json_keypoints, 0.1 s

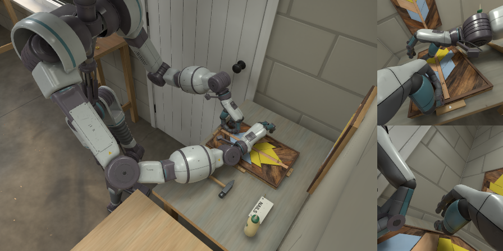R 767 204 938, 39 74 -55, 39 41 83, 20, tips 22 37 153, 34 78 154, 9 78 154. L 595 188 879, -4 -18 -98, -99 16 1, 0, tips 24 -50 132, 28 -65 135, 9 -55 81. Base. Camera 787 -750 1897, -27 63 -73, 90 43 3
{"right": {"points": [720.1, 115.3, 1003.7, 758.9, 195.9, 921.2, 774.5, 212.5, 954.6], "thumb": [21.5, 37.3, 153.3], "index": [33.5, 78.1, 154.4], "middle": [8.9, 78.0, 154.3]}, "left": {"points": [599.2, 209.1, 997.4, 584.9, 189.6, 879.4, 604.7, 186.4, 879.3], "thumb": [24.3, -50.3, 132.4], "index": [28.1, -64.7, 135.1], "middle": [8.7, -55.0, 81.0]}, "base": [0.0, 0.0, 0.000]}

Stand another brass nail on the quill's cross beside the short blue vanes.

{"right": {"points": [720.1, 115.1, 1003.3, 758.9, 195.7, 920.9, 774.4, 212.2, 954.1], "thumb": [21.6, 37.5, 153.3], "index": [33.4, 77.4, 154.9], "middle": [8.9, 77.7, 154.7]}, "left": {"points": [598.4, 208.0, 998.4, 584.1, 188.4, 880.4, 603.8, 185.3, 880.3], "thumb": [24.4, -51.3, 132.3], "index": [28.1, -63.6, 135.0], "middle": [8.7, -55.0, 84.0]}, "base": [0.1, 0.0, 0.000]}
